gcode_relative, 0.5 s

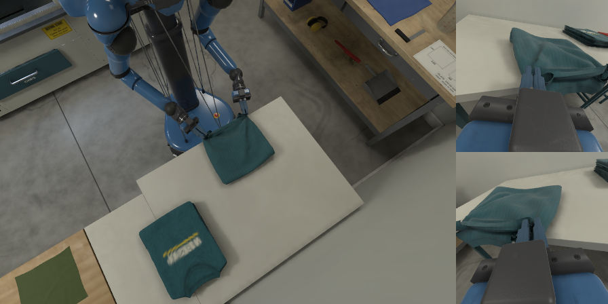R 404 -92 37, 94 32 -10, 32 -95 0, 11. L 404 162 37, 94 -32 -10, -32 -95 0, 5. Base. Camera 867 -230 1243, -26 16 -95, 52 85 0

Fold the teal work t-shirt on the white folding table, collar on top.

T1 G91 G1 X0.0 Y0.0 Z0.0 A0.0 B0.0 C0.0 S29.5
T2 G91 G1 X0.0 Y0.0 Z0.0 A0.0 B0.0 C0.0 S29.8
M100 (base) -0.6 0.0 0.0
